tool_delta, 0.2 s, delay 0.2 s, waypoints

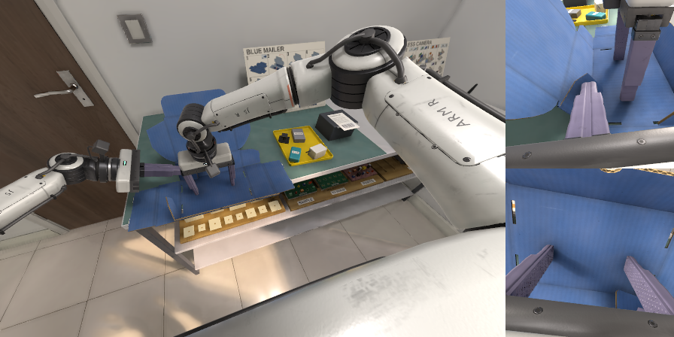R -127 457 327, -3 100 9, -95 0 -30, 109. L -227 417 358, 83 44 35, 39 0 -92, 0. Base. Head -17 49. Camera 1325, 0 75 66, 100 0 0

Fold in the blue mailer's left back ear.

R505500511501500500501 L499496505500500500501 B500501500 E500500
